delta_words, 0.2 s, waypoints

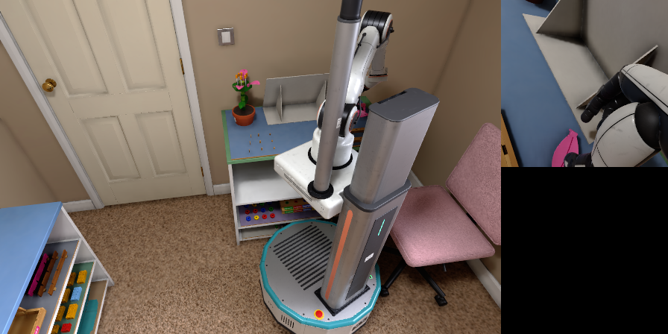R 467 932 1471, -5 100 -1, -71 -3 70, 34, tips 21 28 177, 22 104 178, 8 62 106, -14 57 94, -30 55 85. Base. Camera 1766, -2 67 74, 100 4 0

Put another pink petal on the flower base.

R right 2 up 2 near 4 tipnear 2 cw 14 tipleft 2t500500500i500500500m500500500r500499500l500501499 B500500500
